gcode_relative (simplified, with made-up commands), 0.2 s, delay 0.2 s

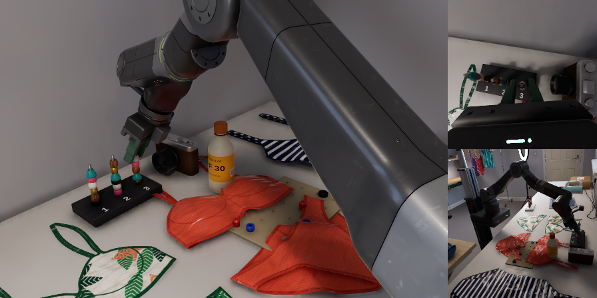R 855 -86 102, 45 21 -87, 42 -91 -1, 26. Base. Camera 77 274 526, 70 -55 -45, -62 -78 -1

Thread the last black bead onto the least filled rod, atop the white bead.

G91 G1 X0.0 Y-0.5 Z27.9
